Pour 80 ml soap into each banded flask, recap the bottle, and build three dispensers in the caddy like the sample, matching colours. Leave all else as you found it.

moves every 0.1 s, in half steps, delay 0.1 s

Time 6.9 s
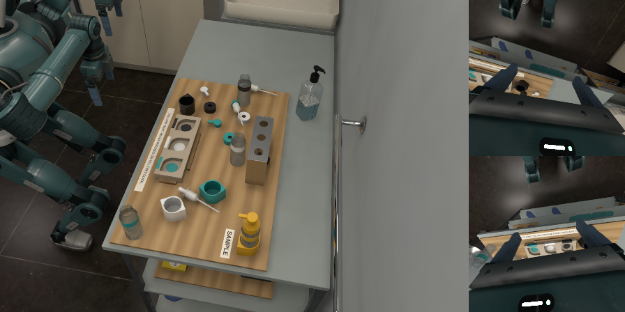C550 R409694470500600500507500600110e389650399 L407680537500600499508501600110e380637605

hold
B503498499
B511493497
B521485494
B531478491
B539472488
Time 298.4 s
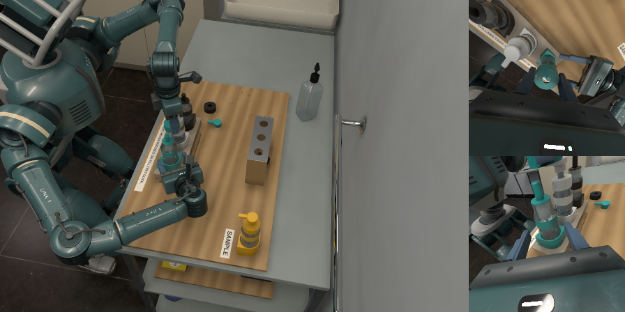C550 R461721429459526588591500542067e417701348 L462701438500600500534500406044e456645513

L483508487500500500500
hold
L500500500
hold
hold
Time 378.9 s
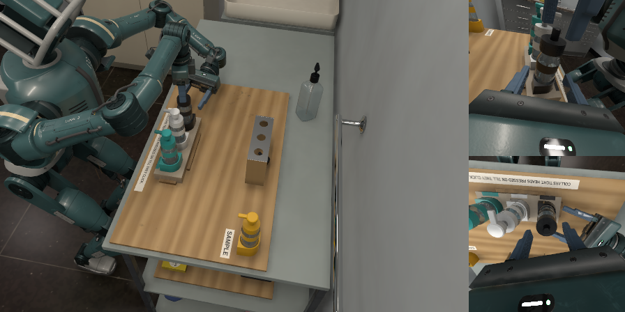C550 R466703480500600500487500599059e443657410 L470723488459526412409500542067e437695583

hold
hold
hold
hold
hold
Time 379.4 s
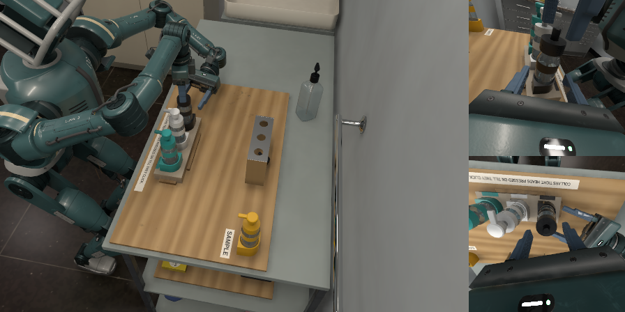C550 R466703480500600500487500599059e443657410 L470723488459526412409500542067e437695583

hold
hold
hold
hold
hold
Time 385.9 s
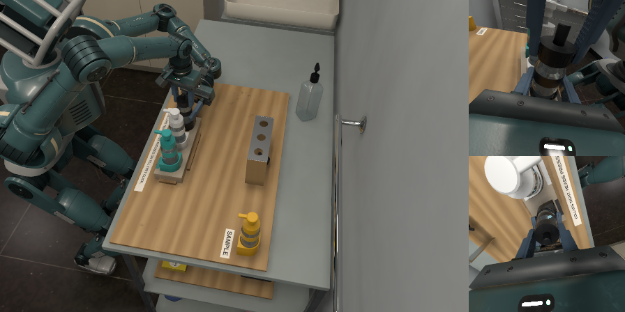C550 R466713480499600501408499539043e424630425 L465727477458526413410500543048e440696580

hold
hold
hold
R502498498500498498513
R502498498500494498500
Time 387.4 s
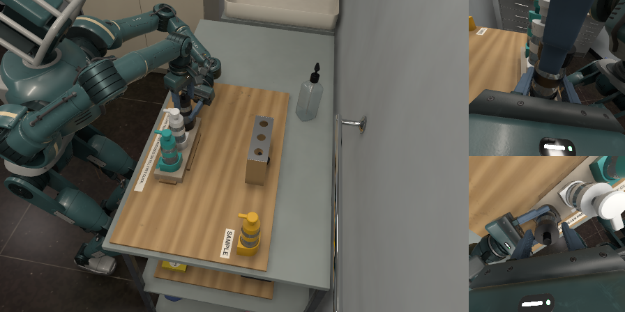C550 R467712480500600500459500409056e434640415 L465727477458526413410500543048e440697580

R500500500500394500500
R498500500500396500500
R500500500500394498500
R500502500500394498500
R500500500498394500500
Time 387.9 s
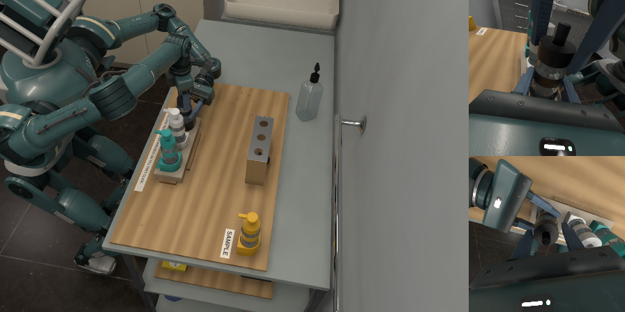C550 R467712480500600500555500416056e439648411 L465727477458526413410500543048e440697580

R500500500498396500500
R500500502500394500500
R500500500500394500500e509518494
R500500500498394500500
R498502500498394500500
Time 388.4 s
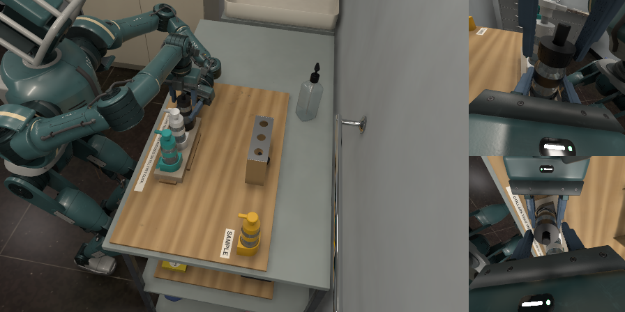C550 R467712480500600500600500499056e442654409 L465727477458526413410500543048e440696580

R498502502500392500500
R500500500500394500500
R500500500500394500500
R500500500498394500500
R500500500498394500500
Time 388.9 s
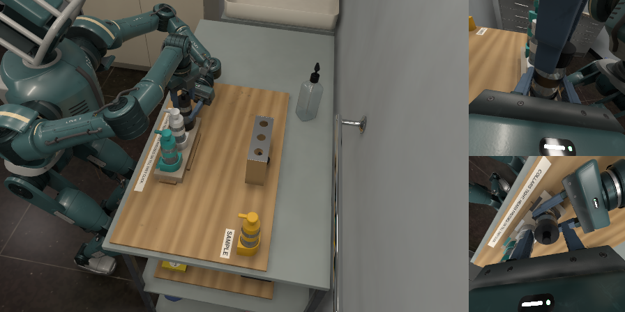C550 R467712480500600500556500583056e444660408 L465727477458526413410500543048e440696580

R500500500500396500500
R500502500500412500500
R500500500500432500500
R498500502500460500500
R500500500
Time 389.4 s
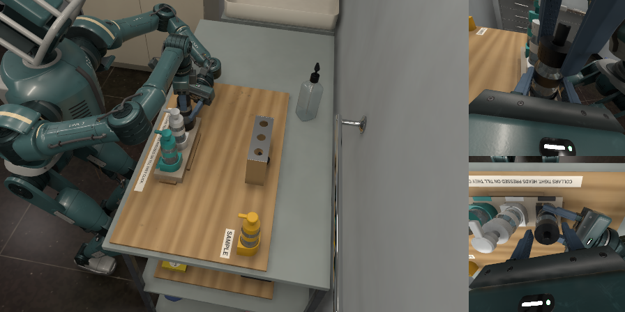C550 R467712480500600501488499599056e445664408 L465727477458526413410500543048e440696580

hold
R500500500500500500460
R500500500500500500460
R500500500500502500460
R500500500500502500460
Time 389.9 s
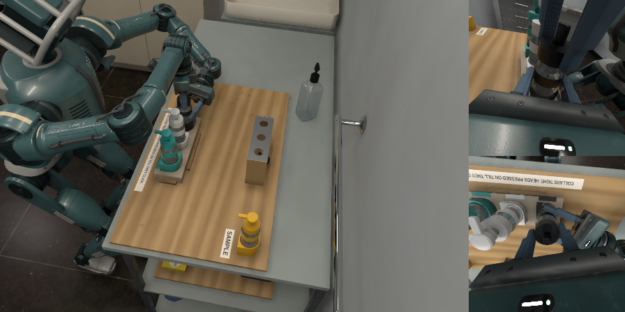C550 R467712480500600501487499599044e445664408 L465727477458526413410500543048e440696580

R500500500500504500490
R500500500500526500490e496488501
R500500500500552500490
R500500500500578500500
R500500500500596500500
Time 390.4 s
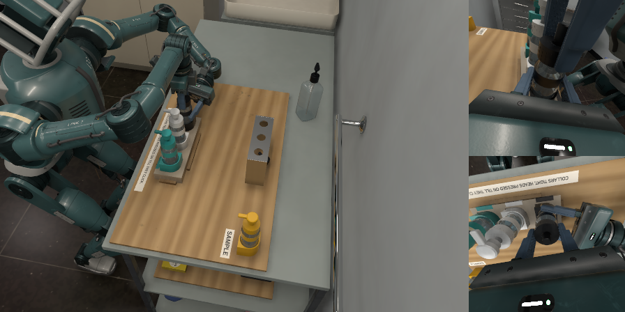C550 R467712480500600500523500597044e445661408 L465727477458526413410500543048e440697580

R500500500500604500500
R500500500500606500500
R500500500502604500500
R500500500502606500500e492478501
R502500500502606500500
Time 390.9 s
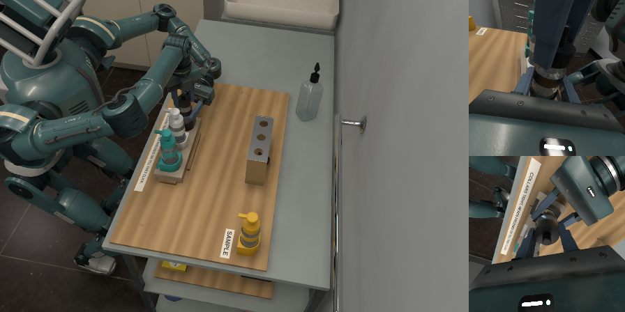C550 R467712480500600500593500536044e443657409 L465727477458526413410500543048e440697580

R502500500500606500500
R502500500500606498500
R500500500502606498500e487472504
R502500500502606498500
R502500500502604498500
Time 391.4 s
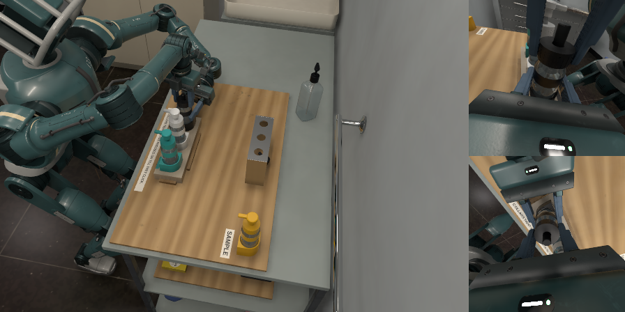C550 R467713480500600500581500442044e440650410 L465727477458526413410500543048e440697580

R502500500500606498500
R502498500500606498500
R502498500500606498500
R502498500502606498500e482468511
R502498498500604498500
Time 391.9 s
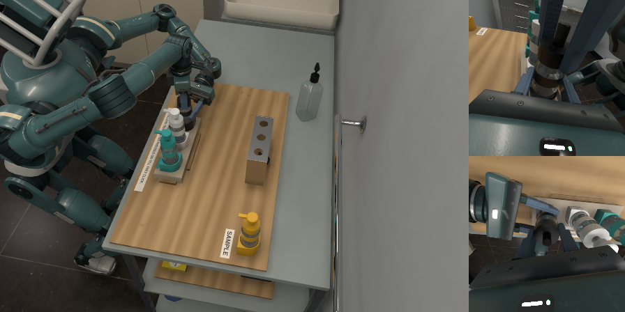C550 R467713480499600500497500400044e437644413 L465727477458526413410500543048e440697580

R502498498500606498500
R502500500500604498500
R502498500500606498500
R502498500500606498500
R502498498500602498500
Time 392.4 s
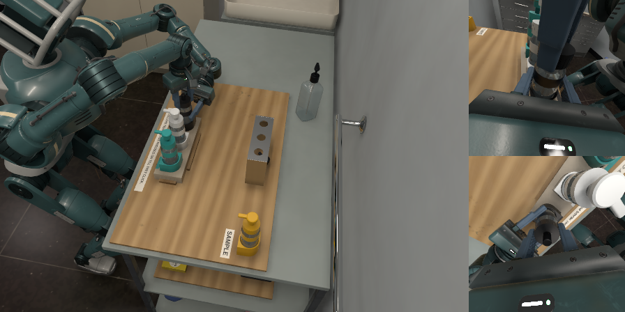C550 R466713480499600500415499447044e432638417 L465727477458526413410500544048e440697580

R502498498500588498500
R503498495498572498500 L503500504
R502498498498544500500
R502498500500520500500
hold
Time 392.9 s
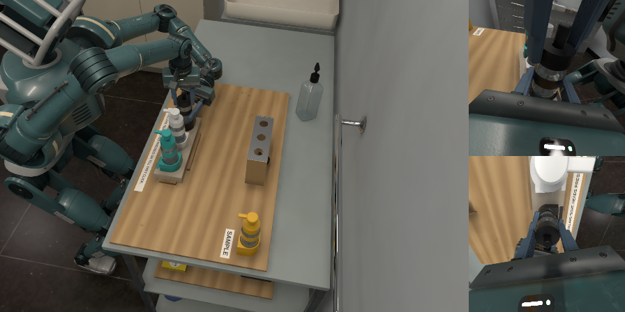C550 R467713480499600500400499494044e429634420 L465727477456525414411499545047e441697579

hold
hold
hold
hold
hold
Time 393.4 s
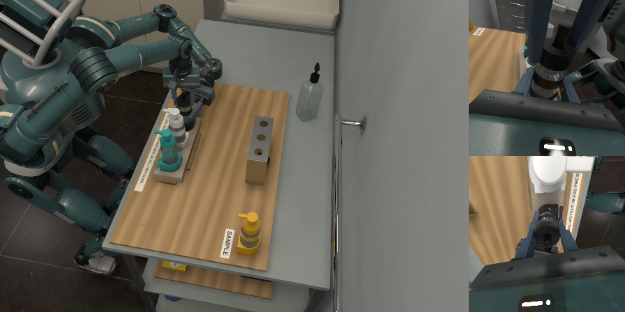C550 R467713480499600500400499494044e429634420 L465727477456525414411499545047e441697579

hold
hold
hold
hold
hold
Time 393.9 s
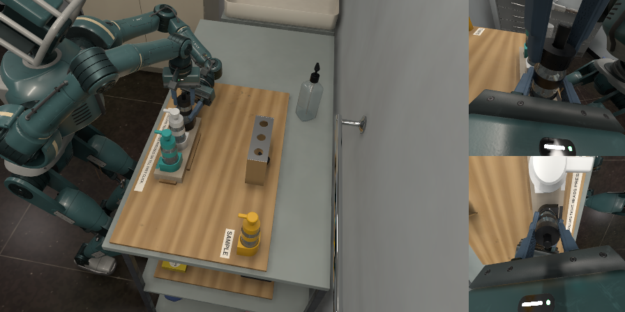C550 R467713480499600500400499494044e429634420 L465727477456525414411499545047e441697579

hold
hold
hold
hold
hold
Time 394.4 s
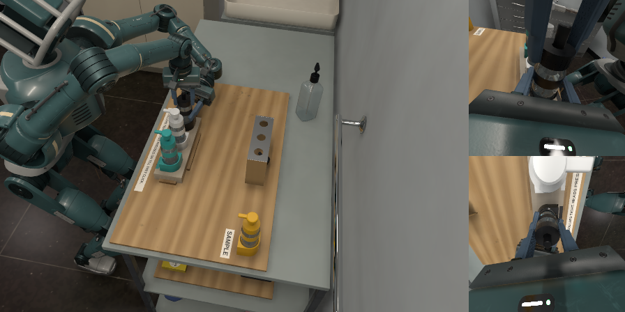C550 R467713480499600500400499494044e429634420 L465726477457525414411499545047e441697579

hold
hold
hold
hold
hold
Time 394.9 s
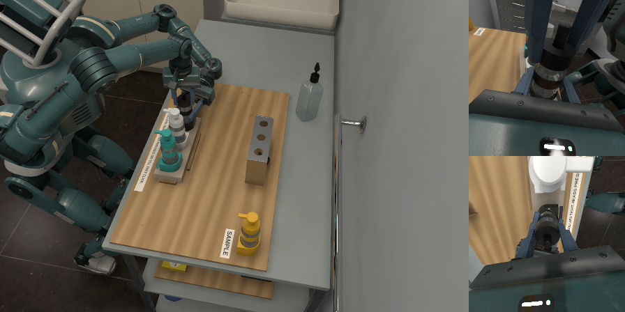C550 R467713480499600500400499494044e429634420 L465726477457525414411499545047e441697579

hold
hold
hold
hold
hold
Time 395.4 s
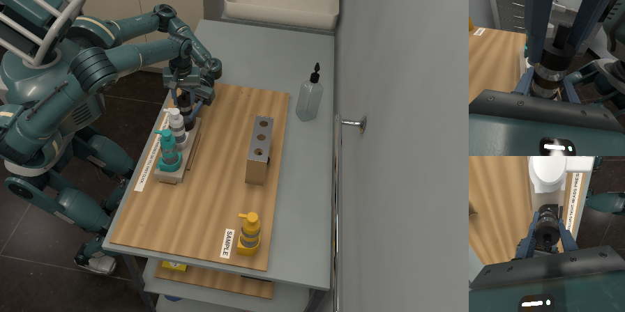C550 R467713480499600500400499494044e429634420 L465726477457525414411499545047e441697579

hold
hold
hold
hold
hold
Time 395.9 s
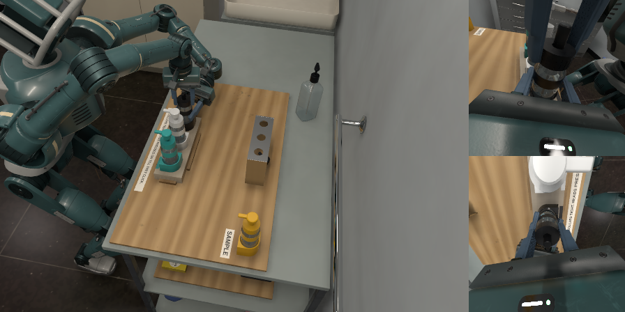C550 R467713480499600500400499494044e429634420 L465726477457525413411499545047e441697579

hold
hold
hold
hold
hold
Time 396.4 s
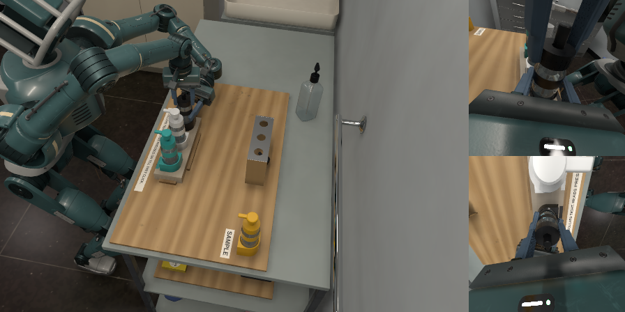C550 R467713480499600500400499494044e429634420 L465726477457525413410499545047e441697579

hold
hold
hold
hold
hold
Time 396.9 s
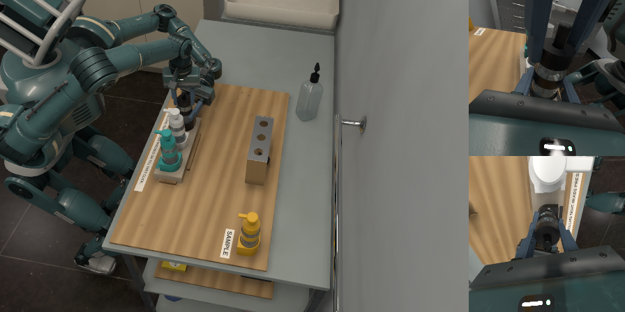C550 R467713480499600500400499494044e429634420 L465726477457525413410499545047e441697579

hold
hold
hold
hold
hold
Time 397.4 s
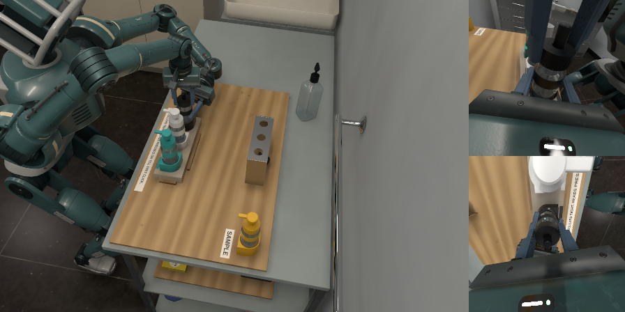C550 R467713480499600500400499494044e429634420 L465726477457525413410499544047e441697579

hold
hold
hold
hold
hold
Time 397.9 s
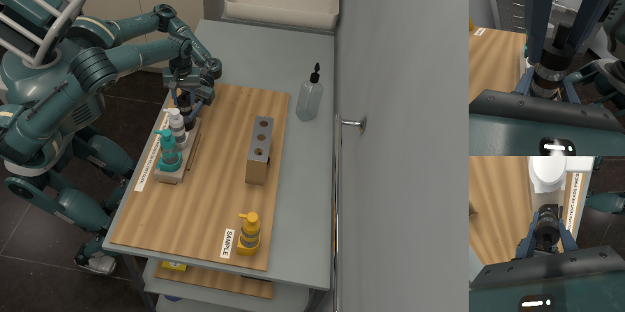C550 R467713480499600500400499494044e429634420 L465726477457525413410499544047e441697579

hold
hold
hold
hold
hold
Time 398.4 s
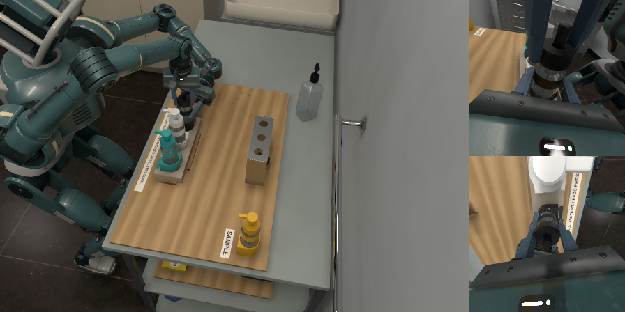C550 R467713480499600500400499494044e429634420 L465726477457525413410499544047e441697579

hold
hold
hold
hold
hold
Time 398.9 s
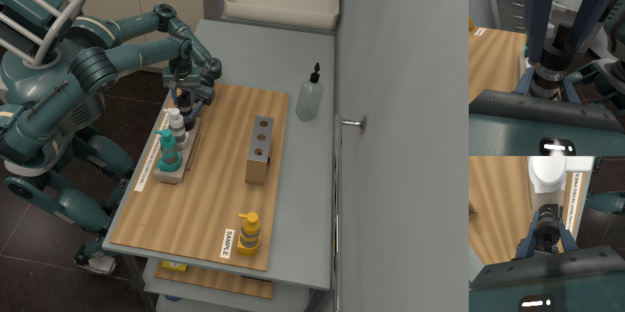C550 R467713480499600500400499495044e429634420 L465726477457525413410499544047e441697579

hold
hold
hold
hold
hold
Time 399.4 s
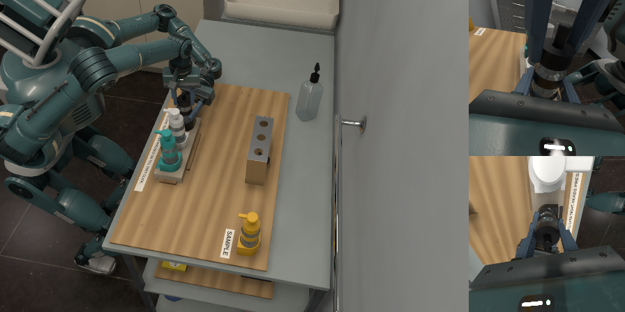C550 R467713480499600500400499495044e429634420 L465726477457525413410499544047e441697579

hold
hold
hold
hold
hold
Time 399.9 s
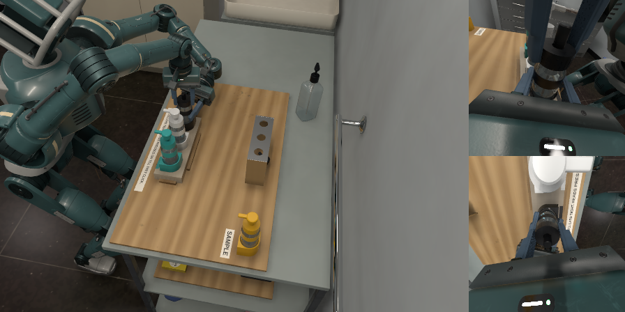C550 R467713480499600500400499495044e429634420 L465726477457525413410499544047e441697579

hold
hold
hold
hold
hold
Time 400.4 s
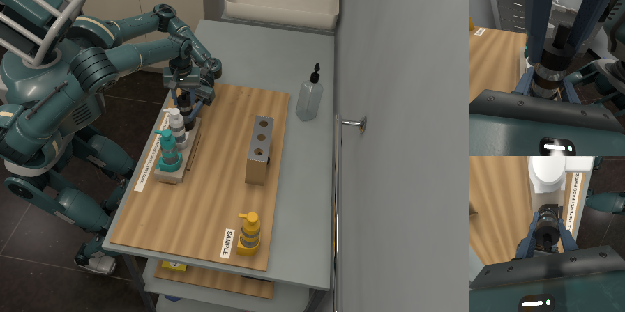C550 R467713480499600500400499495044e429634420 L465726477457525413410499544047e441697579

hold
hold
hold
hold
hold
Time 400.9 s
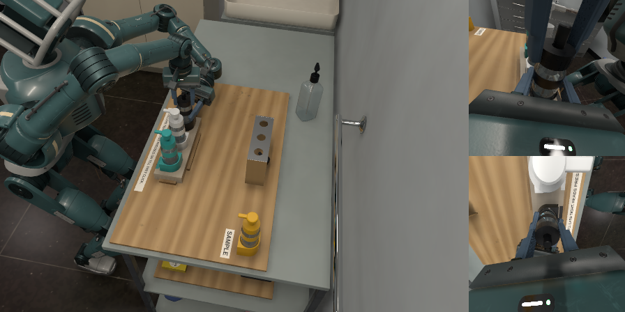C550 R467713480499600500400499495044e429634420 L465726477457525413410499544047e441697579

hold
hold
hold
hold
hold
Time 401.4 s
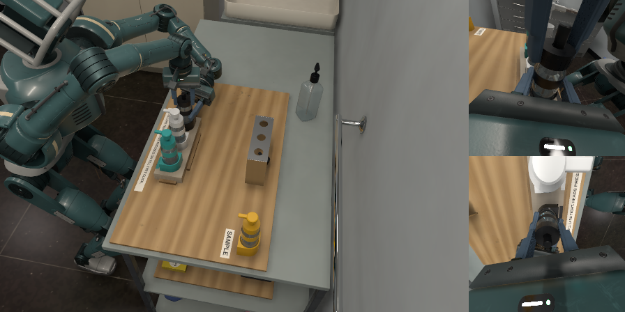C550 R467713480499600500400499495044e429634420 L465726477457525413410499544047e441697579

hold
hold
hold
hold
hold
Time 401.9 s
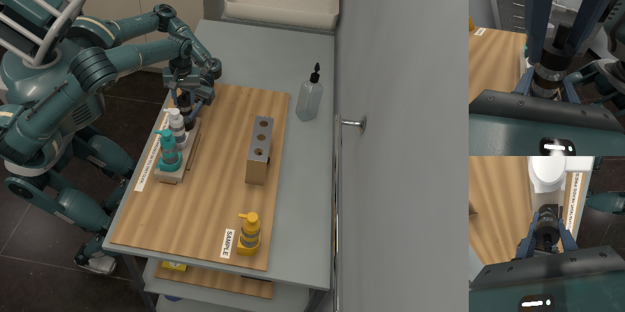C550 R467713480499600500400499495044e429634420 L465726477457525413410499544047e441697579

R500500500500500500516 L500500500502500500519
R500496500500498500500 L500500502500502500500
R498482500 L507496515500502500500
R500462500500500500531 L514490532500502500485
R499440496 L523478551502500500500
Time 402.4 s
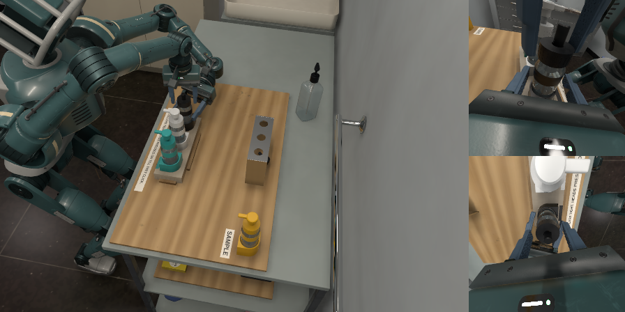C550 R467708480499600500400499494069e428633420 L467726481456526414411499546063e440696580

R502430486502500502500 L528466558502496502500
R506446454511498502500e484476444 L521442541508486501500
R512474419516498501500 L513416516514478502500
R515490398520498500500 L506402501519474503500
R516494396521496502500 L508402497519472503500
